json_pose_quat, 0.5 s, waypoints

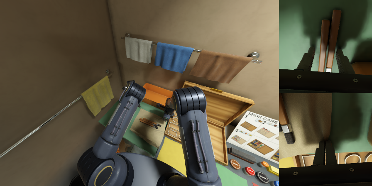R 494 -87 13, 0 1 -100, 98 -21 0, 2. L 608 238 16, 1 -1 -100, 94 -33 1, 45. Base. Head 15 45. Camera 52 21 737, 68 18 -71, 26 -97 0
{"right": {"position": [0.494, -0.087, 0.013], "rotation": [0.002, -0.776, -0.630, -0.005], "gripper": 0.002}, "left": {"position": [0.608, 0.238, 0.016], "rotation": [0.004, 0.815, 0.579, 0.001], "gripper": 0.045}, "base": [0.000, 0.000, 0.000], "head": [0.260, 0.787]}

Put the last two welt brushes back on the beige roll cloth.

{"right": {"position": [0.493, -0.087, 0.010], "rotation": [0.003, -0.776, -0.630, -0.004], "gripper": 0.004}, "left": {"position": [0.606, 0.239, 0.015], "rotation": [0.000, 0.815, 0.580, 0.002], "gripper": 0.039}, "head": [0.263, 0.786]}
